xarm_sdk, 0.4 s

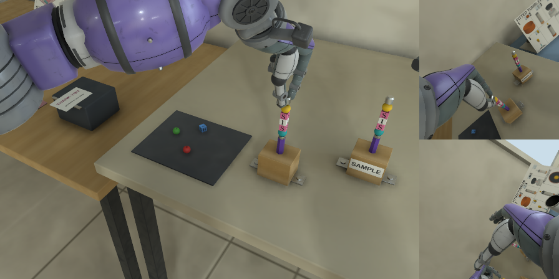R 488 -339 334, 78 61 12, 62 -78 -10, 96, tips 15 -12 123, 21 106 124, 4 106 125, -13 107 122. L 640 -162 168, 2 -1 -100, -93 38 -3, 3, tips 15 -33 124, 16 -57 126, 6 -44 68, -10 -41 60. Camera 130 -214 500, 72 26 -64, 32 -95 -3
right.set_servo_cartesian([487.7, -338.7, 334.2, -39.2, -81.3, -102.4])
right.set_gripper_position(850)
right.move_thumb(15.0, -12.0, 123.1)
right.move_index(21.1, 105.7, 124.2)
right.move_middle(4.0, 106.2, 125.3)
right.move_ring(-12.5, 106.7, 121.6)
left.set_servo_cartesian([639.6, -162.3, 168.3, -178.5, -0.1, -112.1])
left.set_gripper_position(28)
left.move_thumb(14.8, -32.7, 124.4)
left.move_index(15.8, -57.4, 126.0)
left.move_middle(6.4, -44.3, 68.0)
left.move_ring(-9.7, -41.3, 60.4)

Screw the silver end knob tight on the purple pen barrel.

left.set_servo_cartesian([639.6, -162.3, 168.1, -178.5, -0.1, -112.1])
left.set_gripper_position(69)
left.move_thumb(16.0, -29.9, 124.5)
left.move_index(15.8, -60.0, 126.0)
left.move_middle(6.4, -44.2, 73.0)
left.move_ring(-9.8, -40.3, 64.3)
